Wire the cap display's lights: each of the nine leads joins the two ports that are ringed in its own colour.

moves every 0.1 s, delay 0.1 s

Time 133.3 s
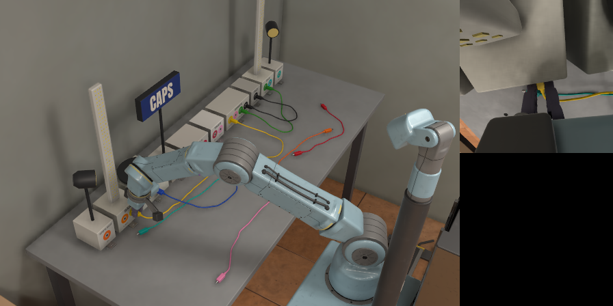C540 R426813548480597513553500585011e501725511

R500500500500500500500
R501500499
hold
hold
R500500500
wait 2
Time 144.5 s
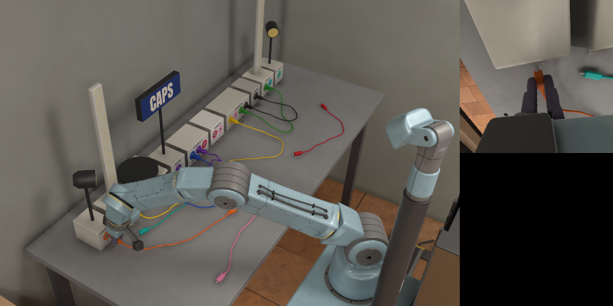C540 R415813520479597513552500585012e497730494

R499500501
R498500501
R497500501
R497499501
R497499502
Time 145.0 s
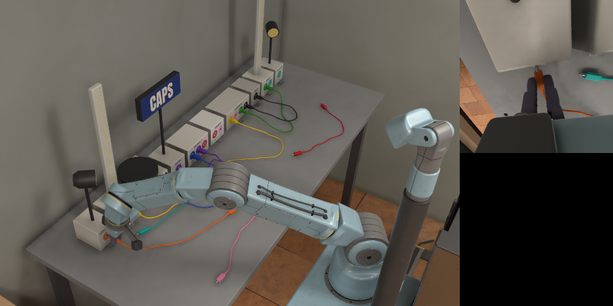C540 R414813521479597513553500585012e496731494

R496500502
R496500502
R497500502
R497500502
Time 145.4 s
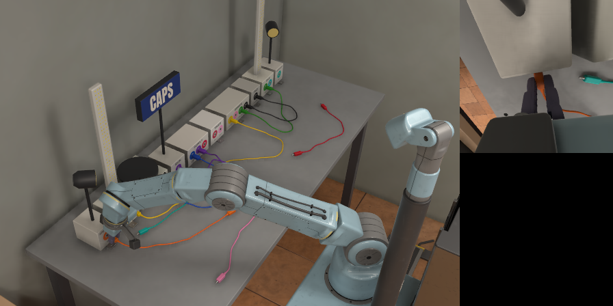C540 R412813522479597513553500585012e496732495

R497501502
R496500502
R495500503
R494500504
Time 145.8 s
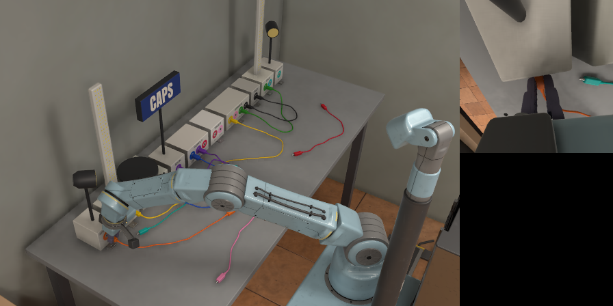C540 R411813522480597513553500585012e495734496

R493499504
R492499504
R492499505
R491500506
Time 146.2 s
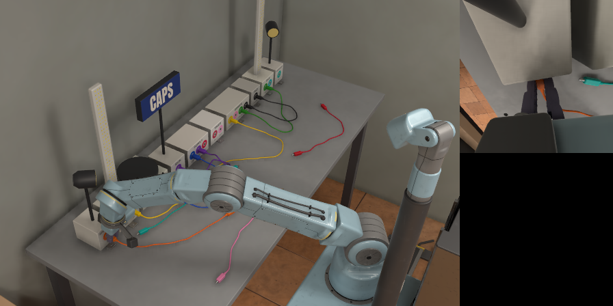C540 R411813522481598512553500585012e494735496

R490500506
R490500506
hold
hold
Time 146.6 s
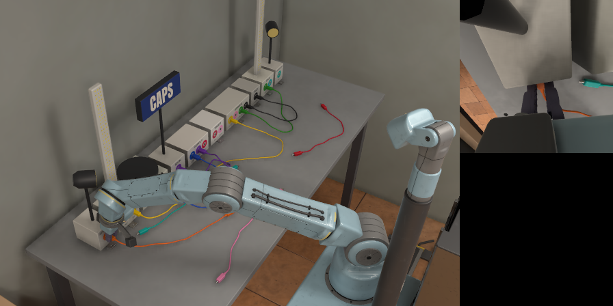C540 R410813523481598512553500585012e494737497

R496500502501500501500
R500500500500500500500
hold
hold
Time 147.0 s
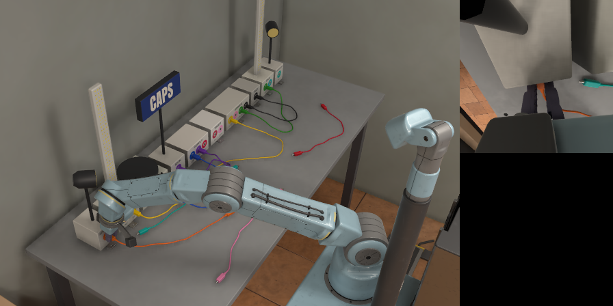C540 R410813523481598512553500585011e494736497

R500500500500500500510
R500500500500500500507
hold
hold
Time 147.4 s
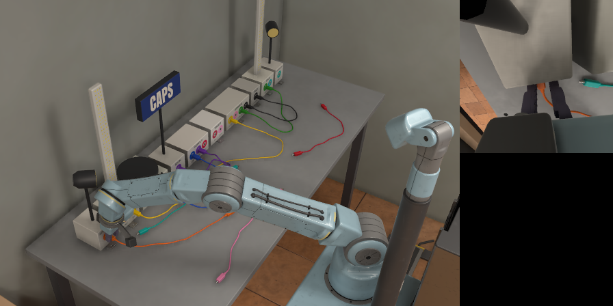C540 R410813523481597512553500585019e494736497

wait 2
R504493497500502500500
R507486495500505500500
R512482493500510500500
R516485492500515500500e509483480
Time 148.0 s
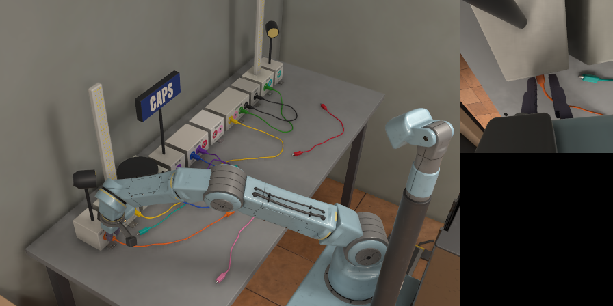C540 R412809522482597513558500581019e496731494

R521487496500518500500
R524491501500519500500
R528496509500519500500
R531500514500519500500
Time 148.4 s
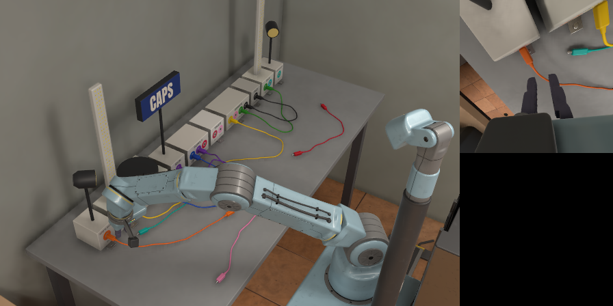C540 R420804520485597517575500566019e500725488

R533501517500519499500
R533502517500519499500
R533502517500519500500
R533502517500519500500
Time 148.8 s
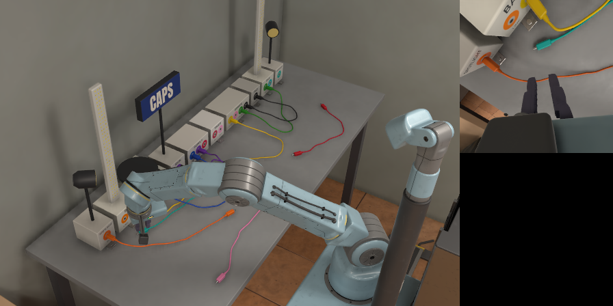C540 R434804527491597521591500541019e505718485

R533502517500519500500
R533502518500519500500
R533502518500519499500
R533502517500519499500
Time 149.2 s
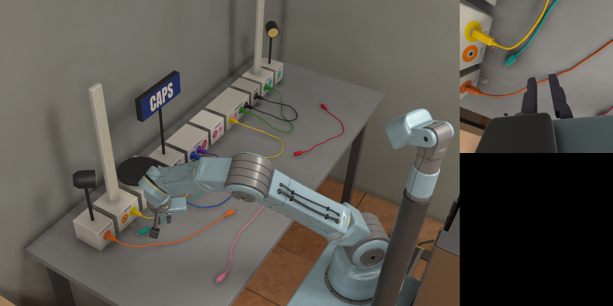C540 R449805535497597523599500513019e509713484

R533503516500519500500
R533502517500519500500
R533502517500519499500
R533502517500519499500
